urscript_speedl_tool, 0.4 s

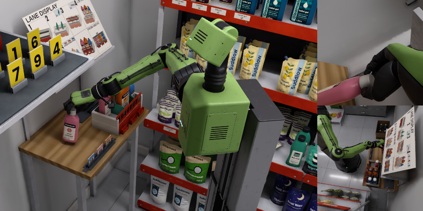R -314 1074 1433, -47 85 23, -83 -35 -43, 25, tips 15 24 124, 24 63 126, 7 65 126, -10 43 56. Base. Camera 2125, 4 58 81, 100 -7 0

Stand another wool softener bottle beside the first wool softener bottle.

speedl(in_tool([-0.005, -0.009, -0.012, -0.23, 0.27, -0.63]), a=5)
rq_move(228)
set_thumb([0.000, 0.000, 0.000])
set_index([0.000, 0.000, 0.000])
set_middle([0.000, 0.000, 0.000])
set_ring([0.000, 0.000, 0.000])
set_base([0.000, 0.000, 0.000])
